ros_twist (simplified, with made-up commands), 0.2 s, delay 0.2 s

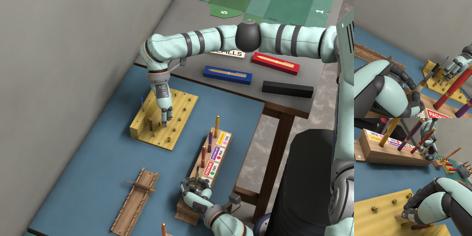R 562 -53 913, 0 0 -100, -37 93 0, 0, tips 14 34 104, 17 44 105, 3 49 105. L 433 130 913, 17 -96 -23, -98 -18 2, 0, tips 15 -29 90, 16 -47 91, 5 -37 54. Base. Camera 319 777 1999, 15 -60 -78, -97 -24 0

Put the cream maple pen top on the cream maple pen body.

right_twist: {linear: {x: -0.003, y: 0.004, z: 0.138}, angular: {x: 0.01, y: -0.02, z: -0.02}}
right_gripper: {position: 0.000}
right_thumb: {thumb_x: 0.000, thumb_y: 0.000, thumb_z: 0.000}
right_index: {index_x: 0.000, index_y: 0.000, index_z: 0.000}
right_middle: {middle_x: 0.000, middle_y: 0.000, middle_z: 0.000}
left_twist: {linear: {x: 0.000, y: 0.000, z: 0.000}, angular: {x: 0.00, y: 0.00, z: 0.00}}
left_gripper: {position: 0.000}
left_thumb: {thumb_x: 0.000, thumb_y: 0.000, thumb_z: 0.000}
left_index: {index_x: 0.000, index_y: 0.000, index_z: 0.000}
left_middle: {middle_x: 0.000, middle_y: 0.000, middle_z: 0.000}
cmd_vel: {linear: {x: 0.000, y: 0.000}, angular: {z: 0.00}}
